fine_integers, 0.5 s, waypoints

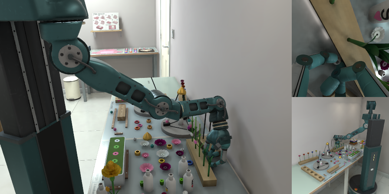R 456 302 19, -26 -16 -95, -86 49 15, 17, tips 0 -15 147, -19 -11 99, -13 7 154. Base. Camera 541 -500 620, -38 85 -36, 92 40 -3
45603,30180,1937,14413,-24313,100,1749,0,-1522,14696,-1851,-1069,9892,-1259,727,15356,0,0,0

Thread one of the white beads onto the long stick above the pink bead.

45599,30177,3064,14415,-24315,105,207,0,-287,13912,-1857,-1030,9894,272,-176,14404,-7,0,-2
